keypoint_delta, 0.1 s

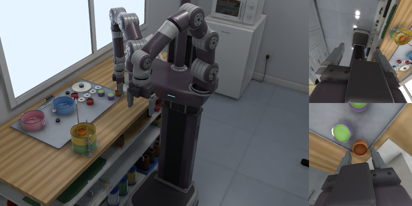R -181 1130 1797, 0 100 -1, -24 1 97, 60. L -26 786 1116, 0 100 0, -86 0 51, 94. Base. Camera 1174, 2 56 83, 100 -4 0

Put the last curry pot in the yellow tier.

R500512499499501501499500501 L500500499500500501500501501 B500500500
